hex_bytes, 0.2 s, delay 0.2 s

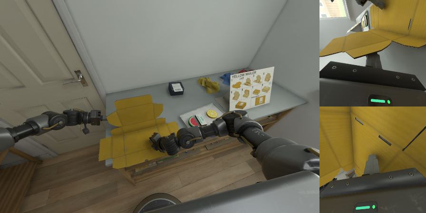R -53 677 345, -51 72 47, 58 69 -43, 0. L -276 545 423, 90 36 25, -41 90 18, 0. Base. Head -11 46. Camera 1513, 0 72 69, 100 0 0

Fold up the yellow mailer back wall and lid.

800800800800800800FFF77C9B07316268827FAFFF800800800800800
